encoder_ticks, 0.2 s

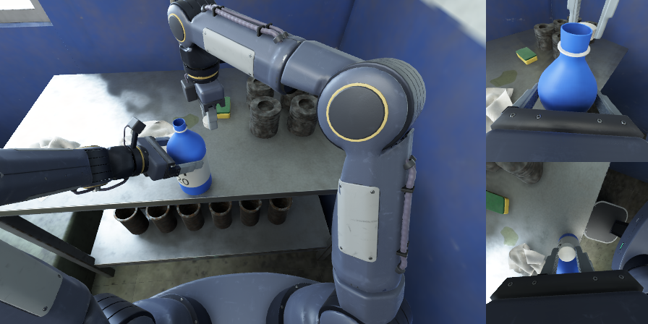R joints -35 42 5 61 -19 90 -70, 484 43 240, 1 0 -100, -93 -36 -1, 33. L joints -23 14 -34 126 82 41 47, 456 115 153, 52 -69 -50, -79 -61 1, 99. Torso joints 554. Camera 47 -5 639, 60 -5 -80, -7 -100 0
1648,2530,2103,2741,1833,3067,1256,33,1786,2210,1663,3482,2978,2517,2585,99,554

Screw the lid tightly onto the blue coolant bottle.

1622,2570,2171,2602,1798,3185,999,22,1786,2210,1663,3481,2978,2516,2587,87,554
